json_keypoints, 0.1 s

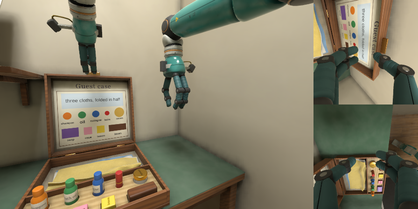R 626 -56 233, 0 -2 -100, -90 -44 1, 40, tips 0 -29 146, 12 28 147, -12 28 147. L 651 226 359, 63 25 -74, 68 29 68, 30, tips 0 24 145, 12 -23 147, -12 -23 147. Base. Head 0 7. Camera 200 0 279, 99 0 -12, 0 -100 0
{"right": {"points": [625.6, -54.3, 352.9, 652.7, -43.1, 232.7, 599.1, -69.5, 233.0], "thumb": [0.0, -28.8, 145.6], "index": [11.5, 28.1, 146.6], "middle": [-11.5, 28.2, 146.5]}, "left": {"points": [575.9, 196.1, 447.6, 667.8, 233.8, 375.9, 634.3, 219.2, 342.4], "thumb": [0.0, 23.8, 145.3], "index": [11.5, -23.2, 146.7], "middle": [-11.5, -22.7, 146.6]}, "base": [0.0, 0.0, 0.000], "head": [-0.001, 0.119]}

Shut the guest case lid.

{"right": {"points": [625.6, -54.3, 353.6, 652.7, -43.0, 233.5, 599.2, -69.4, 233.8], "thumb": [0.0, -28.0, 145.6], "index": [11.5, 28.2, 146.5], "middle": [-11.5, 27.5, 146.4]}, "left": {"points": [594.9, 203.3, 456.7, 689.5, 242.2, 389.2, 657.2, 228.2, 354.1], "thumb": [0.0, 23.9, 145.3], "index": [11.5, -23.4, 146.6]}, "base": [-0.1, 0.0, 0.000], "head": [-0.002, 0.120]}
